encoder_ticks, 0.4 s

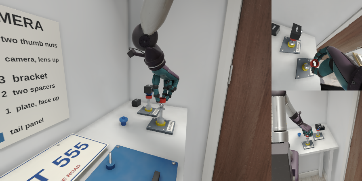R joints 0 35 -12 112 -43 46 130, 432 -178 122, 0 0 -100, -27 -96 0, 27, tips 15 24 124, 24 67 125, 6 66 125, -10 43 56, -22 42 51. Torso joints 770. Base. Camera 241 272 259, 56 -80 -22, -82 -58 1
2042,2452,1909,3322,1556,2573,3529,27,15,24,124,24,67,125,6,66,125,-10,43,56,-22,42,51,770,0,0,2048

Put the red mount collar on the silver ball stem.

2044,2453,1909,3320,1555,2572,3528,12,16,33,122,23,61,124,6,62,124,-10,43,56,-22,42,51,770,0,0,2048
